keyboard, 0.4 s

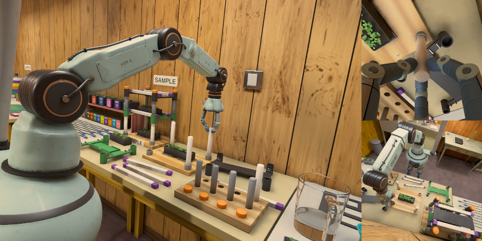R 163 232 1027, 1 100 1, 99 -1 -15, 14, tips 0 -15 145, 13 7 145, -14 7 145. Base. Camera 401, 1 19 98, 100 -8 0

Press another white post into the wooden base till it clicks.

> f26 w1 z3
